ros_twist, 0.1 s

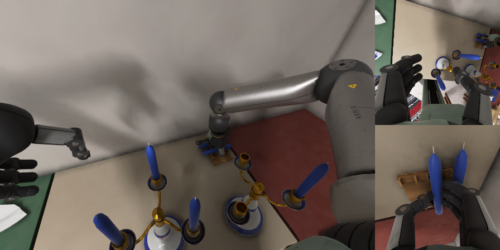R 560 -331 32, 21 -20 -96, 98 2 21, 14, tips 0 -16 144, 23 16 146, 0 16 146, -23 14 146. L 351 120 401, 32 -13 -94, 9 -98 17, 64, tips 0 42 145, 23 -40 147, 0 -40 147, -23 -40 147. Base. Camera 133 -29 620, 71 -25 -66, -34 -94 0

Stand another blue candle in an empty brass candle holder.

right_twist: {linear: {x: 0.000, y: 0.000, z: 0.054}, angular: {x: 0.00, y: 0.00, z: 0.00}}
right_gripper: {position: 0.000}
right_thumb: {thumb_x: 0.000, thumb_y: 0.000, thumb_z: 0.000}
right_index: {index_x: 0.000, index_y: 0.000, index_z: 0.000}
right_middle: {middle_x: 0.000, middle_y: 0.000, middle_z: 0.000}
right_ring: {ring_x: 0.000, ring_y: 0.000, ring_z: 0.000}
left_twist: {linear: {x: 0.000, y: 0.000, z: 0.000}, angular: {x: 0.00, y: 0.00, z: 0.00}}
left_gripper: {position: 0.064}
left_thumb: {thumb_x: 0.000, thumb_y: 0.000, thumb_z: 0.000}
left_index: {index_x: 0.000, index_y: 0.000, index_z: 0.000}
left_middle: {middle_x: 0.000, middle_y: 0.000, middle_z: 0.000}
left_ring: {ring_x: 0.000, ring_y: 0.000, ring_z: 0.000}
cmd_vel: {linear: {x: 0.000, y: 0.000}, angular: {z: 0.00}}
